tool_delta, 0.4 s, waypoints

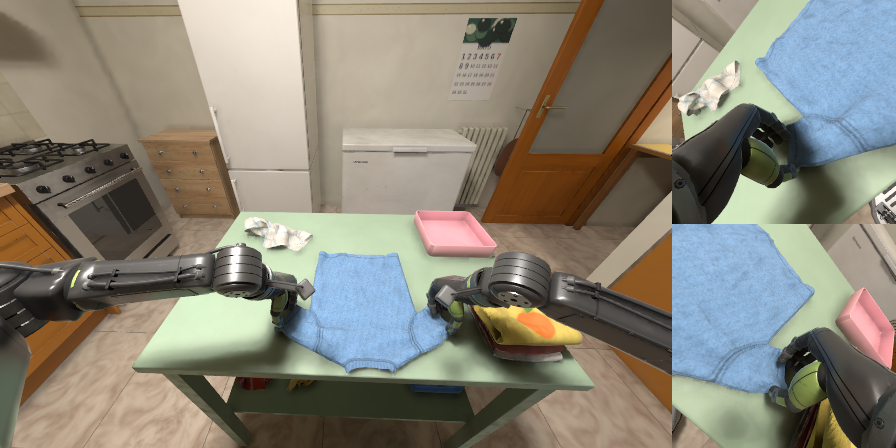R 240 468 288, 4 99 -16, -21 16 96, 35, tips 15 22 124, 21 71 125, 4 72 125, -12 72 122, -28 74 109. L -118 470 299, -5 98 -17, -24 -18 -95, 35, tips 15 -22 124, 21 -71 125, 4 -72 125, -13 -72 121, -27 -74 109. Base. Camera 1308, 0 58 81, 100 0 0

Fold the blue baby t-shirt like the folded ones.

R508500421487499463501t500500500i500501500m500501500r500500500l500499500 L473521452510496539501t500500500i500500500m500499500r500500500l500500500
